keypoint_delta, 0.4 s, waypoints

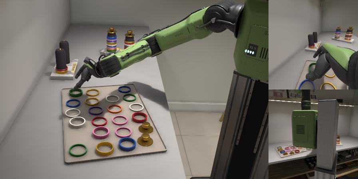R -216 564 1112, -64 77 4, -11 -14 98, 44, tips 15 6 125, 15 87 126, 6 43 74, -10 40 66. Base. Camera 1450, 2 47 88, 100 -5 0

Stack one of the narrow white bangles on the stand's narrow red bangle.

R534523444547485409487503399t500500500i500500500m500500500r500500499 B500500500
